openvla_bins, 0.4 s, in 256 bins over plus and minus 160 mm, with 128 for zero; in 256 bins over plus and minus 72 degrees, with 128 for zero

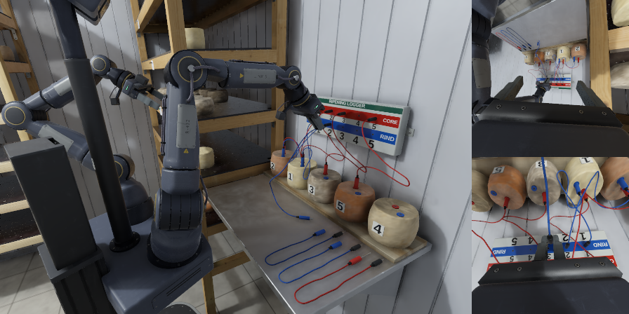R 292 -111 842, 62 59 52, -43 -30 85, 10. L -263 -192 848, 84 52 14, 6 -36 93, 110. Base. Camera 1404, -5 -93 -36

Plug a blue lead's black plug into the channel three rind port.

160 129 137 128 128 128 1 128 128 128 128 128 128 255 128 128 128
